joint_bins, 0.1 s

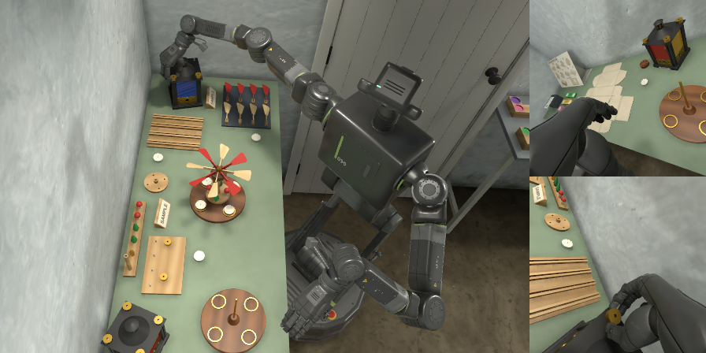R joints 97 101 -117 32 143 -67 -79, 159 -827 176, 0 0 -100, 100 -5 0, 16, tips 16 31 124, 24 63 125, 6 62 125, -9 41 63, -21 40 58. L joints 56 40 -37 116 44 -102 45, 483 203 287, 0 0 -100, -100 0 0, 96, tips 15 12 123, 21 -106 124, 4 -106 125, -13 -107 122, -28 -104 102. Torso joints 362. Base. Camera 939 374 1521, -45 -37 -81, -74 67 10

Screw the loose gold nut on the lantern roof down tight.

115 140 144 154 115 150 158 3 128 129 127 128 127 128 128 128 128 127 128 127 128 128 128 128 128 128 128 128 128 128 255 128 128 128 128 128 128 128 128 128 128 128 128 128 128 128 128 128 128 128
